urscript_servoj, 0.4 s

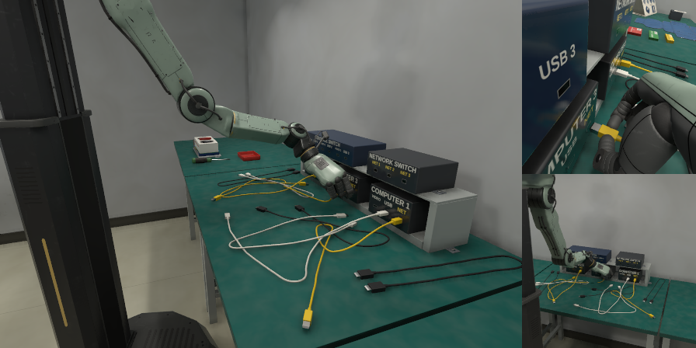R joints -16 23 54 -47 -60 119, 725 50 842, 45 9 -89, 25 -97 3, 1, tips 25 41 129, 24 69 130, 8 54 76, -14 52 67. Torso joints 794. Base. Camera 392 -838 1211, 6 95 -30, 100 -7 -2
servoj([-0.2824, 0.3975, 0.9409, -0.8124, -1.0504, 2.0728])
rq_move(252)
set_thumb([0.025, 0.041, 0.129])
set_index([0.024, 0.069, 0.130])
set_middle([0.008, 0.054, 0.076])
set_ring([-0.014, 0.052, 0.067])
set_torso([0.794])
set_base([0.000, 0.000, 0.0000])

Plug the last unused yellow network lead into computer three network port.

servoj([-0.2876, 0.4442, 0.8651, -0.8296, -1.0563, 2.1249])
rq_move(255)
set_thumb([0.026, 0.049, 0.126])
set_index([0.026, 0.062, 0.126])
set_middle([0.008, 0.054, 0.075])
set_base([0.000, 0.000, 0.0004])
